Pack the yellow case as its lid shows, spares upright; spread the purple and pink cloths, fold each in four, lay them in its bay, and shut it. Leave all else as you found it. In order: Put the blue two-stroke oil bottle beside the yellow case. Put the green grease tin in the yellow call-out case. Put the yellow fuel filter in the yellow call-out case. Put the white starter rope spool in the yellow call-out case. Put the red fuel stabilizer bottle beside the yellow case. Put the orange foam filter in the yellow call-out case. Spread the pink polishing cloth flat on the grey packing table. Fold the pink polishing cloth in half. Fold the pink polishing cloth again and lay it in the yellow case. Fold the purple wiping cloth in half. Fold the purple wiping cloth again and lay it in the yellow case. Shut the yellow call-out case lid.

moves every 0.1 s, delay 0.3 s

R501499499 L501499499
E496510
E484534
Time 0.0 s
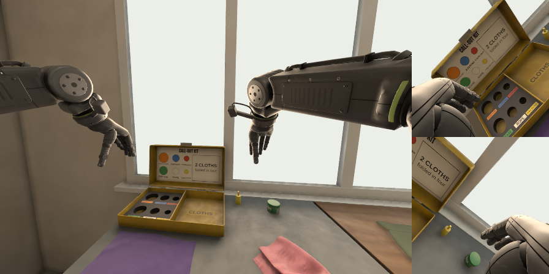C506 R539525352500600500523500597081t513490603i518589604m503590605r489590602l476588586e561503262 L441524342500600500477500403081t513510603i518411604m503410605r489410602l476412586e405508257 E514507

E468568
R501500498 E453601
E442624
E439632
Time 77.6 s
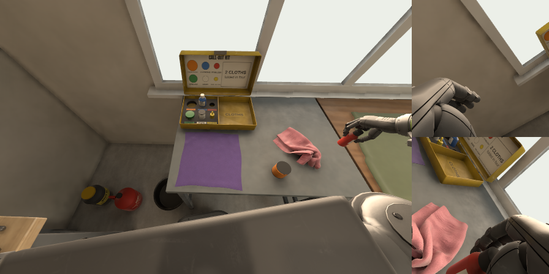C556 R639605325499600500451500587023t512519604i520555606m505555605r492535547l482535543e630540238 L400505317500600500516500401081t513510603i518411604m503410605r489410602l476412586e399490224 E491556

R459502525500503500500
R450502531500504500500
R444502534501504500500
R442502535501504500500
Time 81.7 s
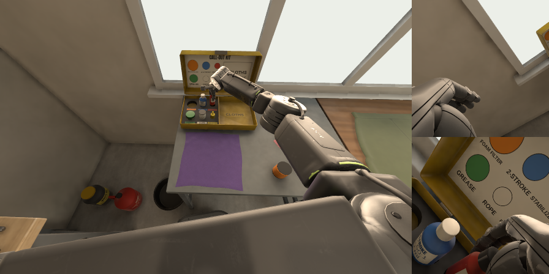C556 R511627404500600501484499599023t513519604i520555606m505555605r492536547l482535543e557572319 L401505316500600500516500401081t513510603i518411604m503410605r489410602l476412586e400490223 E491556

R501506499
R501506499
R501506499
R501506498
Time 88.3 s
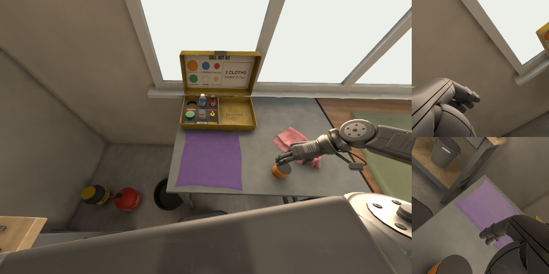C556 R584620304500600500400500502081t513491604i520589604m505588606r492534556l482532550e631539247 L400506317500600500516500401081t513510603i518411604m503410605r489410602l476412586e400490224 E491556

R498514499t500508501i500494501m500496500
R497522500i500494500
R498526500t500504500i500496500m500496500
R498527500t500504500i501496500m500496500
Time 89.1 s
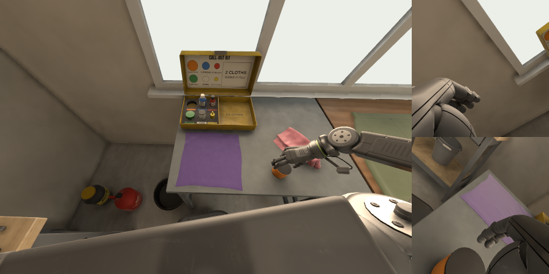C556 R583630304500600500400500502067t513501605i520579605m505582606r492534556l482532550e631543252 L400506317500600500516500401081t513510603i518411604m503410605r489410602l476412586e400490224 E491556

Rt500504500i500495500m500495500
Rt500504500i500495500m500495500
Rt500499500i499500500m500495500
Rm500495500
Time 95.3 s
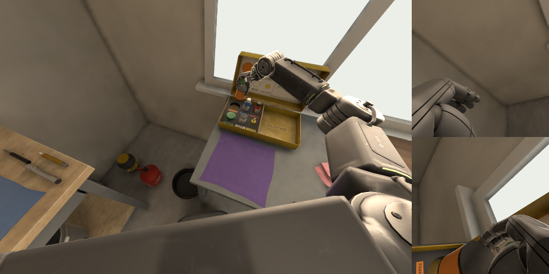C556 R547610398500600499461501592046t513508604i519567605m505567606r491535549l482534544e594565310 L401506316500600500516500401081t513510603i518411604m503410605r489410602l476412586e400490223 E491556

R501531500
R501519499
hold
R500502499
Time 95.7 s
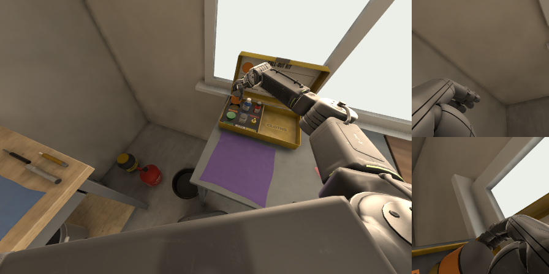C556 R545623402499600499466500594046t513509604i519567605m505567606r491535549l482534544e585570313 L401506316500600500516500401081t513510603i518411604m503410605r489410602l476412586e400490223 E491556

hold
hold
hold
hold
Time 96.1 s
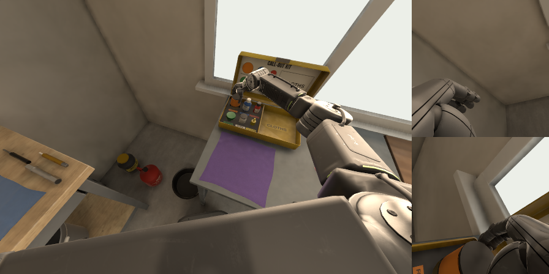C556 R545627402500600500466500594046t513509604i519567605m505567606r491535549l482534544e583572313 L401506316500600500516500401081t513510603i518411604m503410605r489410602l476412586e400490223 E491556

hold
hold
R501498499
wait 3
R500500498
R499501497500500498500
R499503496500500497500
R499505497500500497500
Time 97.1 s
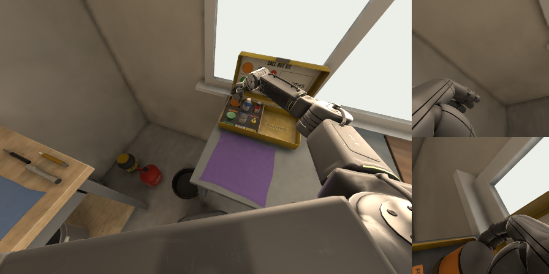C556 R545627403500600500466500594046t513509604i519567605m505567606r491535549l482534544e583572313 L401506316500600500516500401081t513510603i518411604m503410605r489410602l476412586e400490223 E491556

R500506498500500498500
R500506499
R500506499
R500506499
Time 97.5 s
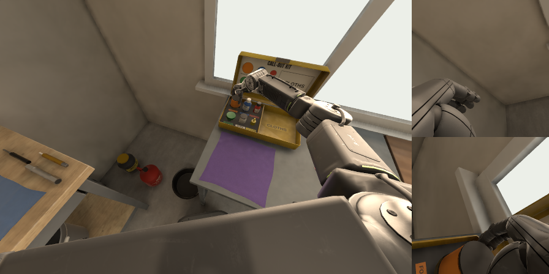C556 R545628402503600500466501594046t513509604i519567605m505567606r491535549l482534544e583572313 L401506316500600500516500401081t513510603i518411604m503410605r489410602l476412586e400490223 E491556

R500506498
R501506498
R501506499
R500507499
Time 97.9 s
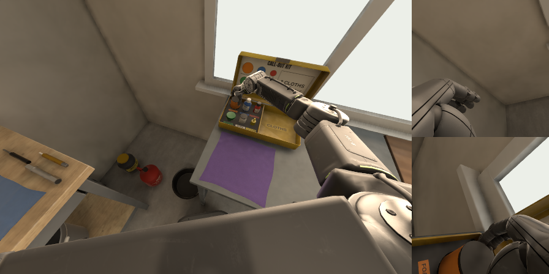C556 R545631402503600500466501594046t513509604i519567605m505567606r491535549l482534544e582573313 L401506316500600500516500401081t513510603i518411604m503410605r489410602l476412586e400490223 E491556

R500507499
R500506499
hold
hold
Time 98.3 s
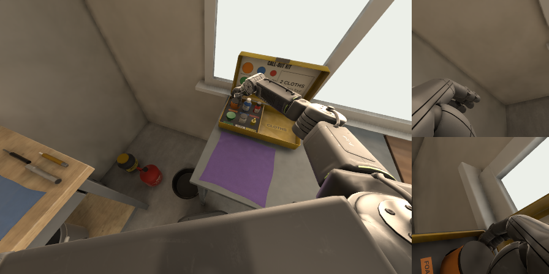C556 R545633402503600500466501594046t513509604i519567605m505567606r491535549l482534544e581574313 L401506316500600500516500401081t513510603i518411604m503410605r489410602l476412586e400490223 E491556

hold
Ri500497500m500497500
Rt500504500i500498500m500499500
R500497499t500499500i499500500m500500499
Ri500501500m500501500
Rt500498500i500502500m500502500
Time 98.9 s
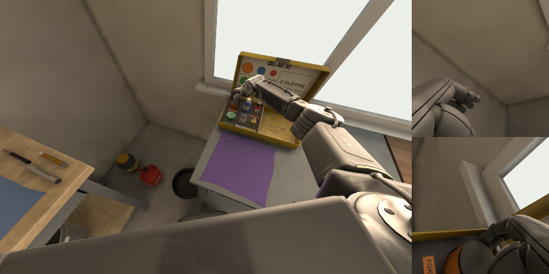C556 R545635402503600500466501594046t513509604i519567605m505567606r491535549l482534544e581575313 L401506316500600500516500401081t513510603i518411604m503410605r489410602l476412586e400490223 E491556

Rt500498500i500502500m500502500
Rt500497500i500503500m500503500
Rt500492500i500509500m500510500r500499502l500500501
Rt500492500i501510500m500511500r500499504l501498503
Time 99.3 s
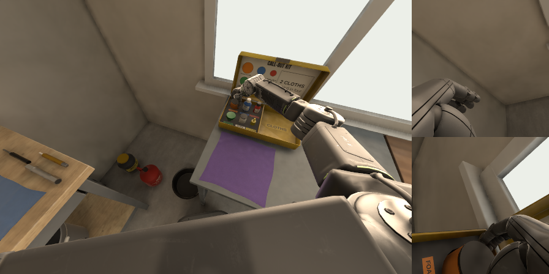C556 R545634402503600500466501594049t513507604i519569605m505569606r491535549l482534544e581574313 L401506316500600500516500401081t513510603i518411604m503410605r489410602l476412586e400490223 E491556

Rt500495500r500499503l500499504
hold
R500493497i500501500r500500502l500500502
R499481496
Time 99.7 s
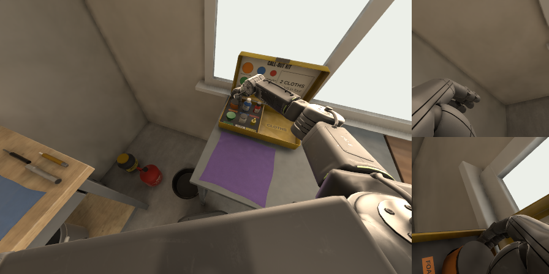C556 R545634402503600500466501594066t513499605i519577605m505578606r491534550l482534545e581574313 L401506316500600500516500401081t513510603i518411604m503410605r489410602l476412586e400490223 E491556

R496469490500499500500r500500502l500500501
R489461482500497500500r500500502l500500502
R483459472500496500500
R478460464500494501500e525485492
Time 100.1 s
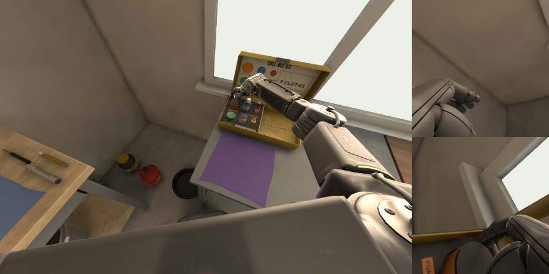C556 R545632402503600500466501594070t513498605i520580605m505581605r491534553l482533548e582574313 L401506316500600500516500401081t513510603i518411604m503410605r489410602l476412586e400490223 E491556

R475464458500494501500
R473468454500493501500
R471470452499493501500
R469472451499492501500
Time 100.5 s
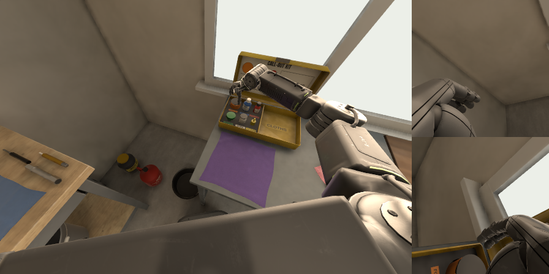C556 R540619394503600500463501593070t513498605i520580605m505581605r491534555l482533550e590569311 L401506316500600500516500401081t513510603i518411604m503410605r489410602l476412586e400490223 E491556

R469472451499492501500
R468472450499492501500
R470473452499493501500
R471474454499493502500
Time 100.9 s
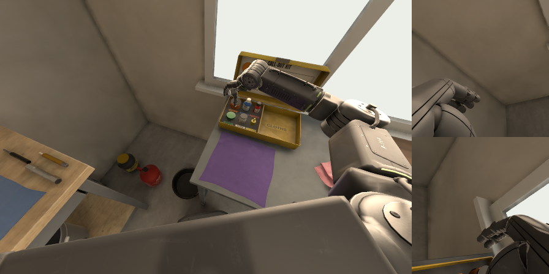C556 R530608378502600501455500589070t513498605i520580605m505581605r491534555l482533550e597566308 L401506316500600500516500401081t513510603i518411604m503410605r489410602l476412586e400490224 E491556

R476478460499494501500e499492503
R481483469499495501500
R488489479
R493494489
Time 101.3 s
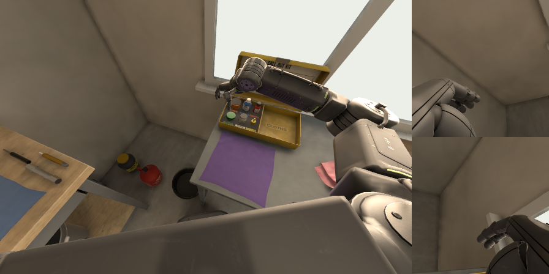C556 R520599362501600501448500585070t513498605i520580605m505581605r491534555l482533550e598564307 L401506316500600500516500401081t513510603i518411604m503410605r489410602l476412586e400490224 E491556

hold
hold
hold
hold
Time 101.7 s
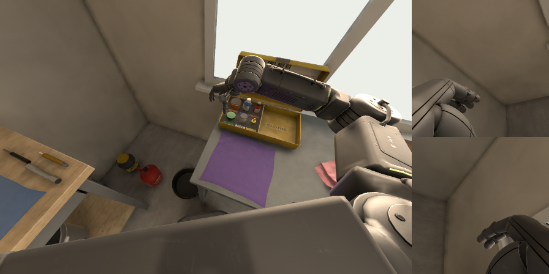C556 R515595354500600501444500583070t513498605i520580605m505581605r491534555l482533550e598562308 L401506316500600500516500401081t513510603i518411604m503410605r489410602l476412586e400490224 E491556

Li499500500m500506500r500501500
Li498500500m500528495r500517501l501507503
Li496500500m501546477r501544490l503531505
Li496500500m502542464r502552464l506551488
Lm501522468r502535457l505544464
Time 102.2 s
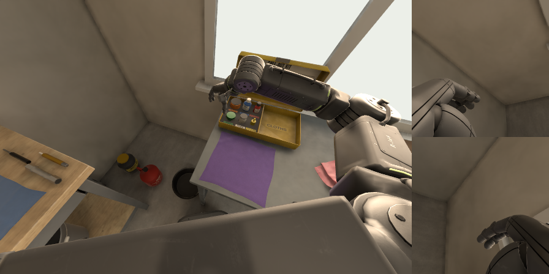C556 R514594354500600500444500583070t513498605i520580605m505581605r491534555l482533550e598562308 L401506316500600500516500401081t513510603i517411604m503415605r489411602l476412586e400490224 E491556

Lm500507484l504520461
Lm500502494l500502478
Lm500501495l500499493
Lm501500496r500499496l500500498
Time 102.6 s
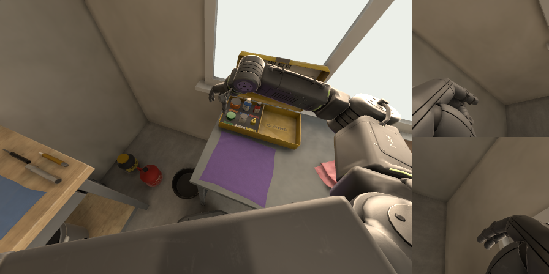C556 R514594354500600500444500583070t513498605i520580605m505581605r491534555l482533550e598562308 L401506316500600500516500401061t513510603i513412604m505463569r491467564l483468564e400490224 E491556

Rt500499500i499502500m500495499
Rt500497500i497504500m499477493
Rt500494499i495506499m499461475
Rt500493499i494506499m500465462
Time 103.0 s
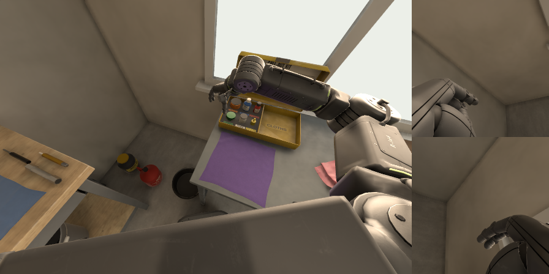C556 R514594354500600500444500583070t513498605i520581605m505581605r491534555l482533550e598562308 L401506316500600500516500401060t513511603i513412604m505464563r492467557l482467551e400490224 E491556

hold
hold
Rm500498494
Rm500500496
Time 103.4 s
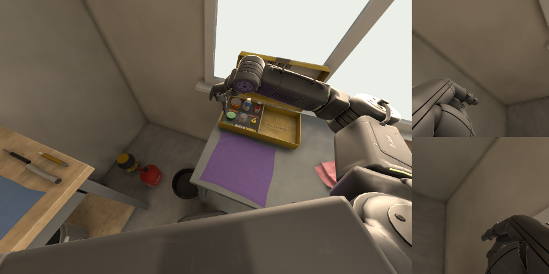C556 R514594354500600500444500583060t513491604i514588604m505539573r491534555l482533550e598562308 L401506316500600500516500401060t513511603i513412604m506464563r492466556l482467550e400490224 E491556

Rm500500497
hold
hold
hold
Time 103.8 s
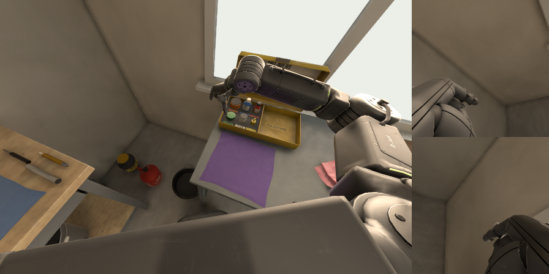C556 R514594354500600500444500583061t513490603i513589604m505537563r491534555l482533550e598562308 L401506316500600500516500401060t513511603i513412604m506464563r492466556l482467550e400490224 E491556

B500499499
B499493495
B497484488
B495474479
B493464471
B491455465
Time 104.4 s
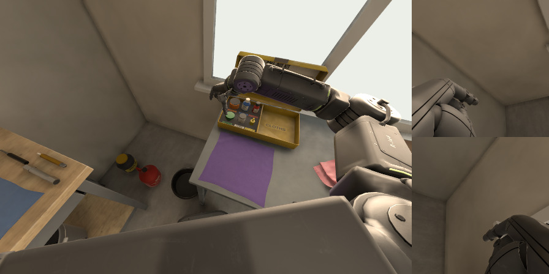C556 R515594354501600500444500583060t513490603i513589604m505537562r491534555l482533550e598562309 L401506316501600500516500401060t513511603i513412604m506464563r492466556l482467550e401490223 E491556

B489447459
B488442454
B487437450
B486434448
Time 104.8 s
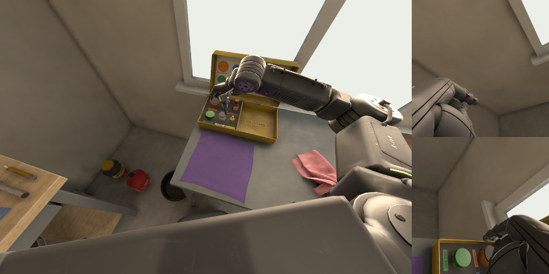C556 R515594354500600500444500583060t513490603i513589604m505537562r491534555l482533550e595562309 L401506316500600500516500401060t513511603i513412604m506464563r492466556l482467550e398490222 E491556

B485432446
B485433446
B486434448
R500499498 B487437450
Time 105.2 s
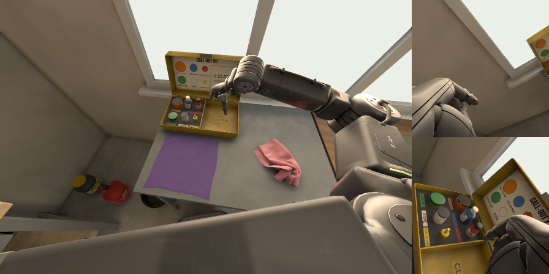C556 R515594354500600500444500583060t513490603i513589604m505537562r491534555l482533550e593562309 L401506316500600500516500401060t513511603i513412604m506464563r492466556l482467550e397490221 E491556

B488441454
B489448458
B491455465
B492464471
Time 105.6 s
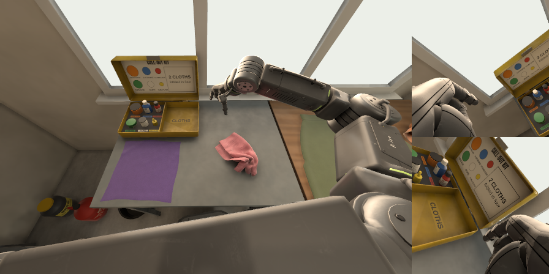C556 R514594354500600500444500583060t513490603i513589604m505537562r491534555l482533550e592562310 L401505316500600500516500401060t513511603i513412604m506464563r492466556l482467550e396490221 E491556

B495473479
B497483486
hold
hold
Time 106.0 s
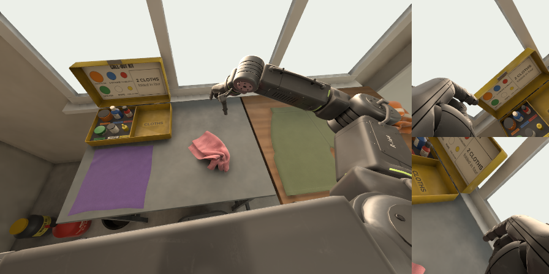C556 R514595354500600500444500583060t513490603i513589604m505537562r491534555l482533550e594562309 L400505316500600500516500401060t513511603i513412604m506464563r492466556l482467550e397490223 E491556

hold
hold
hold
hold
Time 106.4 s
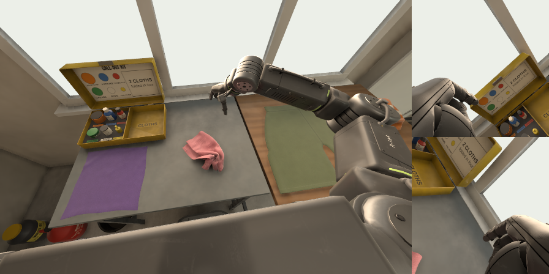C556 R514595354500600500444500583060t513490603i513589604m505537562r491534555l482533550e597562308 L400506316500600500516500401060t513511603i513412604m506464563r492466556l482467550e400490224 E491556

hold
hold
hold
hold
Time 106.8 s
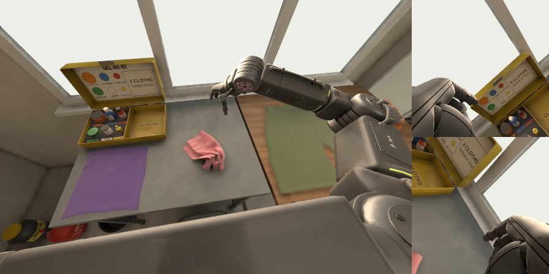C556 R514594354500600500444500583060t513490603i513589604m505537562r491534555l482533550e597562308 L401505316500600500516500401060t513511603i513412604m506464563r492466556l482467550e400490224 E491556

hold
hold
hold
hold
hold
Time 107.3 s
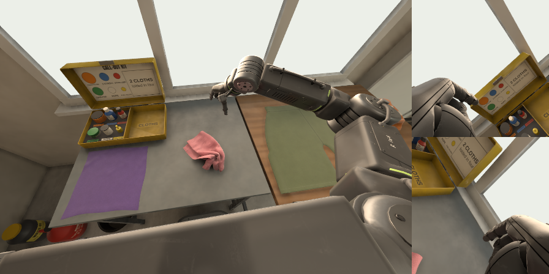C556 R514594354500600500444500583060t513490603i513589604m505537562r491534555l482533550e598562308 L401506316500600500516500401060t513511603i513412604m506464563r492466556l482467550e400490224 E491556

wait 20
R491507491t500508501i500491501e495496504 Lt500496501i500505501
R480515483500499500500t500514501i500485501e490499507 Lt500490501i500510501
R467524474500498500500t500515501i500485501e480507511 Lt500488501i500512500
R458530468500497500500t500512500i500487500e474510514 Lt500487500i500508499
R454534464500497500500t500512500i500488500e469512515 Lt500488500i500508499
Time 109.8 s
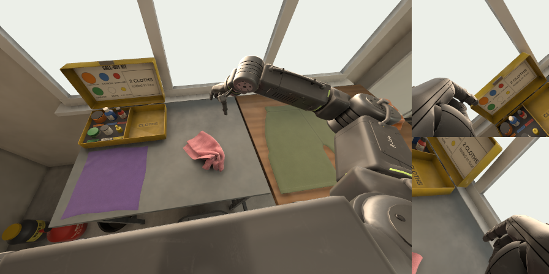C556 R514595353500600500444500583057t513492604i513586605m505537562r491534555l482533550e597562308 L401506316500600500516500401058t513510604i513414605m506464563r492466556l482467550e400490224 E491556

R453534463500497501500t500504500i500497500e464508516 Lt500488500i500511500
R454535463t501510499i501491499m500500499r500500499l501500499e461509515 Lt500496500i500505500m500500499
R457537464500498501500t500502500i500497500m501500500r500500501l501500500e460514512 Lt501486498i501515498m500500498r500500498l500500498
R465540471500498500500t500503500m500500501e465522506 Lt500498500i500503500m499500500r500500499l501500500
